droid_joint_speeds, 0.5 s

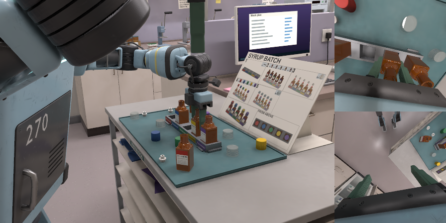R joints 126 18 -73 84 -69 115 -106, 426 -75 400, 0 0 -100, 0 100 0, 110. L joints 78 70 -69 106 -99 89 62, 426 408 69, 0 0 -100, 46 -89 0, 42. Torso joints 494. Base. Camera 425 -631 457, -10 95 -31, 100 9 -5

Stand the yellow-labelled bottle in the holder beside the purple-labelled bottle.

[0.00, 0.00, 0.00, 0.00, 0.00, 0.00, 0.00, 0.00, -0.01, 0.00, 0.00, 0.00, 0.00, -0.01, 0.00, 0.70, 0.000, 0.000, 0.000, 0.000]
